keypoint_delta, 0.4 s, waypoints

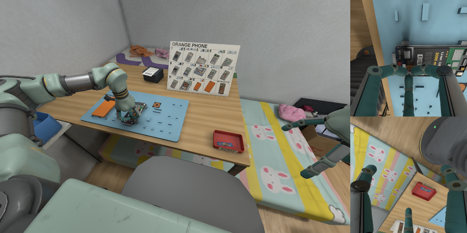R 377 303 141, 0 100 0, -97 0 26, 142, tips 0 -82 147, 71 41 147, -71 41 147. L -229 464 399, 0 100 -1, -27 0 96, 9, tips 0 14 133, 10 -6 133, -10 -6 133. Base. Camera 501, 0 75 66, 100 0 0

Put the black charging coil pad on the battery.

R501500500 L607503621488500543511500459t500520502i519489502m481488502 B500500500
